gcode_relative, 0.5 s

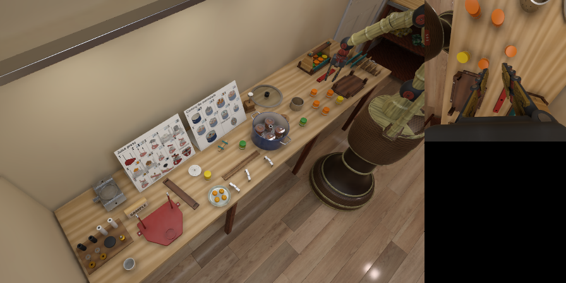R 495 -10 171, 1 1 -100, 95 31 1, 35. Base. Camera 42 1602 1435, 41 -40 -82, -69 -72 0

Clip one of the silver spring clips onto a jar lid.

G91 G1 X-21.8 Y-143.9 Z-5.8 A0.2 B-0.1 C-5.9 S34.6
